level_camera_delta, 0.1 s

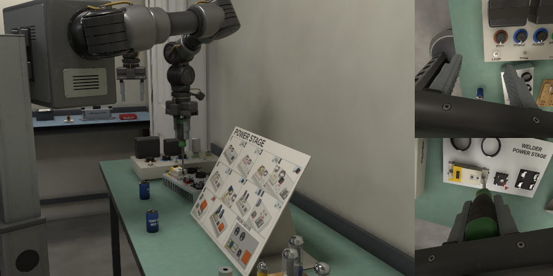R -91 289 1514, 0 100 0, 80 0 -60, 29. L -295 179 1729, 0 100 0, 100 0 8, 60. Base. Camera 490, 0 19 98, 100 1 0

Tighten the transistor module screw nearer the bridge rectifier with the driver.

R500503500500563500471 L500500501 B500500500
